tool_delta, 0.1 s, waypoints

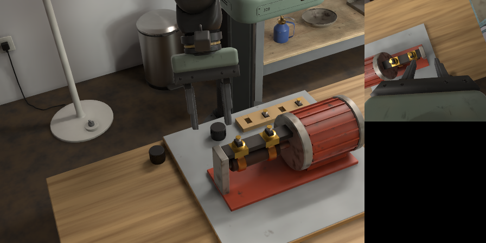R 5 547 632, 5 88 -47, -99 0 -12, 48. Camera 706, -6 65 75, 100 8 0

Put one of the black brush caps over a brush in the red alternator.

R444567501472508548500
